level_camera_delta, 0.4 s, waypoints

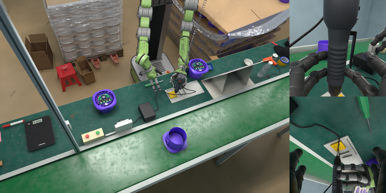R 192 1240 927, 52 86 -5, 8 1 100, 126, tips 18 -74 147, 18 74 147, -18 74 147, -18 -74 147. L 338 1260 915, -27 2 -96, -96 -4 27, 65, tips 18 57 149, 18 -25 146, -18 -25 145, -18 19 146. Base. Camera 1400, 6 84 54, 100 -8 0

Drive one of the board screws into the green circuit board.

R500502499t500500500i500500500m500500500r500500500 L500502499501500500486t500501499i500512497m500547472r500452466 B500500500
